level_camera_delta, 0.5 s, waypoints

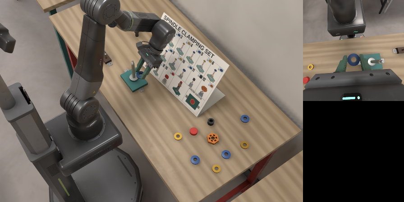R -52 1226 959, -46 84 -30, -53 1 85, 38. Base. Camera 2249, 0 83 55, 100 0 0

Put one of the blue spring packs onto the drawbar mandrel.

R459492590502504497494 B500500500
